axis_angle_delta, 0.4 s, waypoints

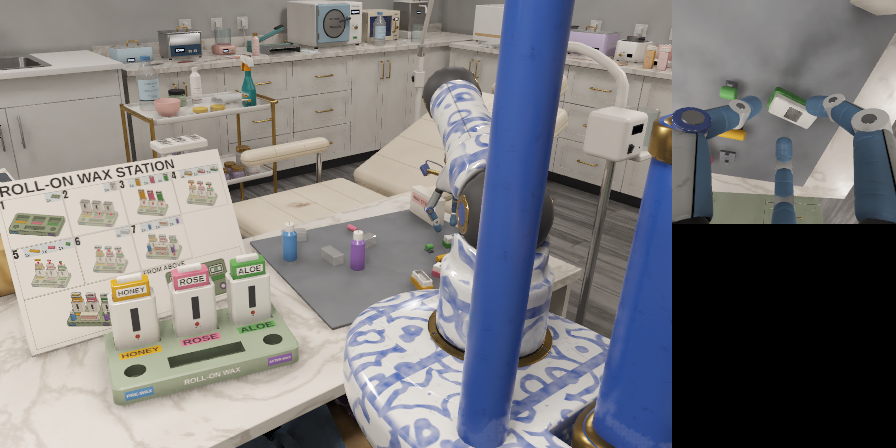R 520 -425 60, -1 1 -100, -40 -92 0, 47, tips 0 -32 146, 27 16 147, -27 16 146. Base. Camera -368 572 622, 74 -55 -39, -59 -81 1

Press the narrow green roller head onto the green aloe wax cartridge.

position: -0.3 0.0 -2.0; rotation: -0.02 -0.01 1.00 1.0; gripper: 3.8; thumb: 0.0 0.4 0.0; index: -0.4 -0.3 0.0; middle: 0.4 -0.2 0.0
